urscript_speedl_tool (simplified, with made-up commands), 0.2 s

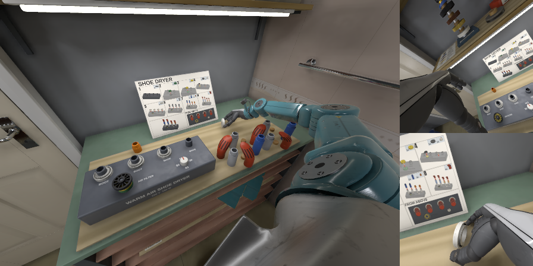R 142 453 631, -75 64 -16, 0 25 97, 46, tips 15 5 124, 15 88 125, 6 43 74. L -157 -55 208, 0 100 0, 67 0 -74, 96, tips 15 12 123, 21 -106 124, 4 -106 125. Base. Camera 493, 0 64 77, 100 0 0

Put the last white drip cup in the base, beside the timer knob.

right: speedl(in_tool([-0.005, 0.001, 0.003, -0.01, 0.21, 0.03]), a=5)
right: rq_move(133)
right: set_thumb([0.000, 0.000, 0.000])
right: set_index([0.000, 0.000, 0.000])
right: set_middle([0.000, 0.000, 0.000])
left: speedl(in_tool([0.000, 0.000, 0.000, 0.00, 0.00, 0.00]), a=5)
left: rq_move(0)
left: set_thumb([0.000, 0.000, 0.000])
left: set_index([0.000, 0.000, 0.000])
left: set_middle([0.000, 0.000, 0.000])
set_base([0.000, 0.000, 0.00])
